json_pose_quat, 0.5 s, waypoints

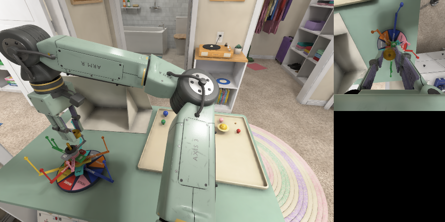R 594 251 202, 0 0 -100, -93 37 0, 29. Base. Camera 242 -6 532, 79 -6 -61, -7 -100 0
{"arm": {"position": [0.594, 0.251, 0.202], "rotation": [0.000, 0.559, -0.829, 0.001], "gripper": 0.029}, "base": [0.000, 0.000, 0.000]}

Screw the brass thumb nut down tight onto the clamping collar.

{"arm": {"position": [0.591, 0.286, 0.186], "rotation": [-0.003, 0.562, -0.827, -0.001], "gripper": 0.026}}
